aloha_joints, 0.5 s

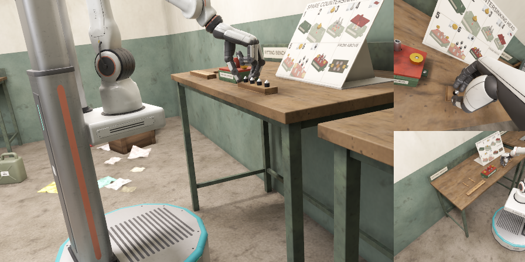R joints 52 -11 134 17 23 -37, 395 -340 901, 4 -3 -100, 77 -64 4, 19, tips 21 45 176, 34 86 178, 9 86 178, -14 57 94, -31 55 85. Torso joints 400. Base. Camera -375 -1227 1058, 50 82 -28, 83 -55 -11
[0.901, -0.193, 2.335, 0.303, 0.401, -0.645, 0.14, 0.021, 0.045, 0.176, 0.034, 0.086, 0.178, 0.009, 0.086, 0.178, -0.014, 0.057, 0.094, -0.031, 0.055, 0.085, 0.400, 0.000, 0.000, 0.000]

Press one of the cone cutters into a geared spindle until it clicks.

[0.901, -0.193, 2.335, 0.303, 0.401, -0.645, 0.07, 0.021, 0.045, 0.177, 0.033, 0.075, 0.178, 0.009, 0.076, 0.178, -0.014, 0.057, 0.094, -0.030, 0.055, 0.085, 0.400, 0.000, 0.000, 0.000]
